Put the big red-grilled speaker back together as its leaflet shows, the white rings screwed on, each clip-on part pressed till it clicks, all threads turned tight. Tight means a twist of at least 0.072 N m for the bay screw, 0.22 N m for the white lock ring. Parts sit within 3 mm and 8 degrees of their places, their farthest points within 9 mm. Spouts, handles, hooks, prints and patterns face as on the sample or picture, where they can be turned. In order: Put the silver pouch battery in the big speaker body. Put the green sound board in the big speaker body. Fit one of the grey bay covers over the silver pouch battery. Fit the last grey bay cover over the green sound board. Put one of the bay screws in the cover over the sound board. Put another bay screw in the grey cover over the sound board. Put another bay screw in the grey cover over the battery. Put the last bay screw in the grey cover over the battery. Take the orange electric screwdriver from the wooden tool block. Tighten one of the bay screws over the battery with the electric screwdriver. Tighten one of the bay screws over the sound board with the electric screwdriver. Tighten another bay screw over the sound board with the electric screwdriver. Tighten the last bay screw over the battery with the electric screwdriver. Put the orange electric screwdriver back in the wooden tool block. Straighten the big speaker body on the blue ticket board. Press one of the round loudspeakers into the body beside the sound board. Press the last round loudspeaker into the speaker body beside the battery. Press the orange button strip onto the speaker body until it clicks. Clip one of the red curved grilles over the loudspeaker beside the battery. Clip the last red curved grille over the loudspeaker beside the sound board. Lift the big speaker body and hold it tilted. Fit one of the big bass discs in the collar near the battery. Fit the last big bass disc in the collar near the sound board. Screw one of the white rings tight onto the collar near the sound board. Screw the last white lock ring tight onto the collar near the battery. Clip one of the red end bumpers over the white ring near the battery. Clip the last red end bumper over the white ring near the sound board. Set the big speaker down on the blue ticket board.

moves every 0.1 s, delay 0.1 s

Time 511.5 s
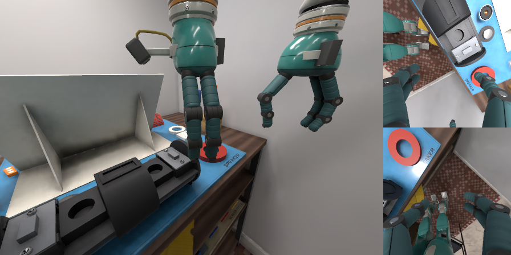C523 R552521316500600500600500492066t500458645i512541647m488541647e616459278 L499521303500600500475499597101t500560646i512442647m488441647e426474278 E491523

L457501495501466501500t500495500i500512500m500511500
L457500498501465500500t500493500i500512500m500511500
L461500506501464500500t500492500i500512500m500511500
L465501515500464500500t500491500i500505500m500511500
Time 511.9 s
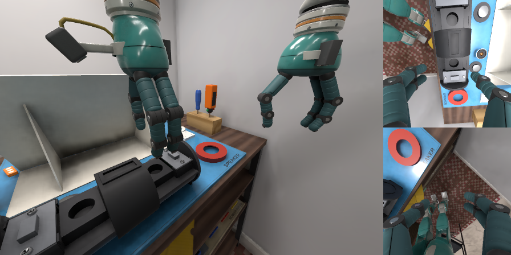C523 R552521316500600500600500492066t500458645i512541647m488541647e616459278 L480521302499600502430497571080t500553646i512457647m488455647e411475272 E491523

L470501525501464500500t500491500i500505500m500505500
L474502534501464500500t500491500m500504500
L476501538502464500500t500492500i500503500
L477503538502465500500t500498500i500505500m500505500e503496502
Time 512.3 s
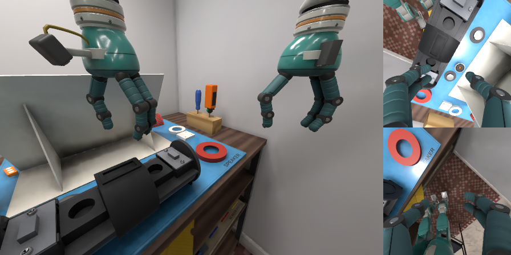C523 R552521316500600500600500492066t500458645i512541647m488541647e616459278 L467522314497600503403497523062t500542646i512463647m488462647e407475271 E491523

L480509533502470500500t500488498i500512498m500512498
L484518525502477500500t500495499i500503499m500503499
L490527514501488500500t500499500i500497500m500497500
L496531505
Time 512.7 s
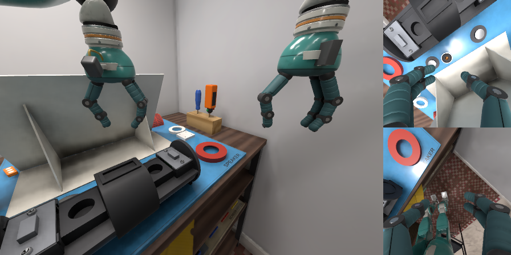C523 R552521316500600500600500492066t500458645i512541647m488541647e616459278 L458528327496600504402497482047t500534645i512470646m488469646e409477271 E491523

L499532502501500500500
L499533501
L499533501
L499530501
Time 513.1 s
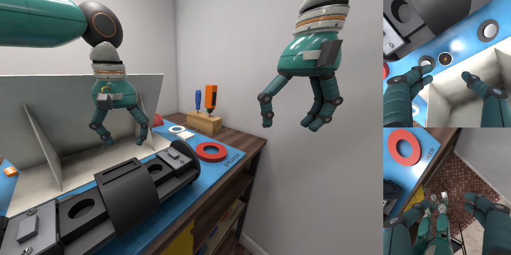C523 R552521316500600500600500492066t500458645i512541647m488541647e616459278 L458542328496600504402497481055t500537645i512465646m488465647e409485270 E491523

L500522501
L499514501
L500507500
hold
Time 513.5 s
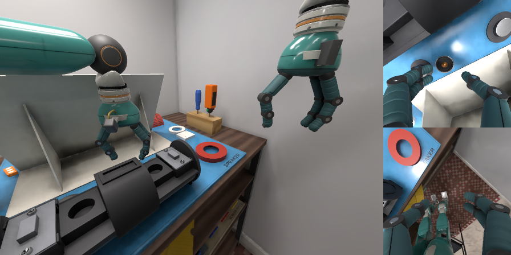C523 R552521316500600500600500492066t500458645i512541647m488541647e616459278 L457551329496600504402497481055t500537645i512465646m488464647e410489270 E491523

L500500500
hold
L500500500
L503502497
L505506495
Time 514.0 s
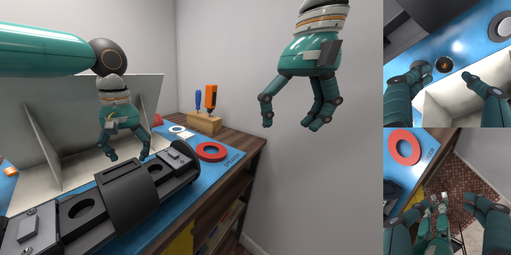C523 R552521316500600500600500492066t500458645i512541647m488541647e616459278 L458552328496600505402497481055t500537645i512465646m488464647e410489270 E491523

L504511496
L502514498
L501513499
L501510500
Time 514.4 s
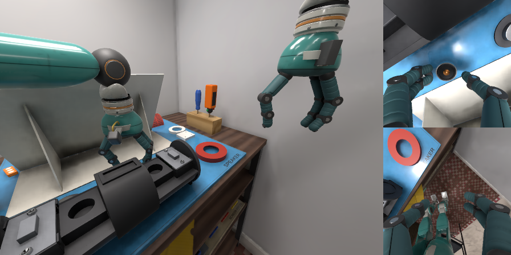C523 R552521316500600500600500492066t500458645i512541647m488541647e616459278 L459557327496600504402497481055t500537645i512465646m488464647e411492269 E491523

hold
hold
hold
Lt500495500i500505500m500505500
hold
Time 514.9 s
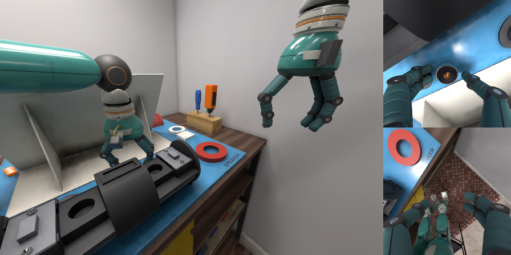C523 R552521316500600500600500492066t500458645i512541647m488541647e616459278 L459558327496600505402497481054t500536646i512465646m488465647e411492269 E491523

Lt500495500m500505500
Lt500495500i500505500m500505500
Lt500495500i500505500m500505500
Lt500495500i500505500m500505500
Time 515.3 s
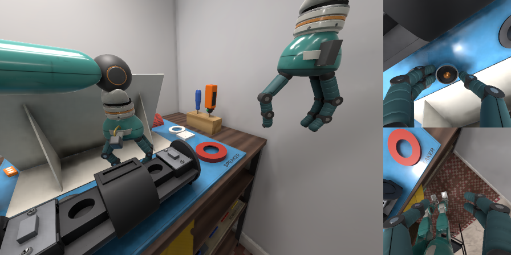C523 R552521316500600500600500492066t500458645i512541647m488541647e616459278 L459558327496600505402497481043t500530646i512471646m488471647e411492269 E491523

Lt500495500i500505500m500505500
Lt500498500i500501500m500501500
Lt500495498i500503499m500503499
Lt500492497i500505498m500505498
hold
Lt500492498i500506499m500506499
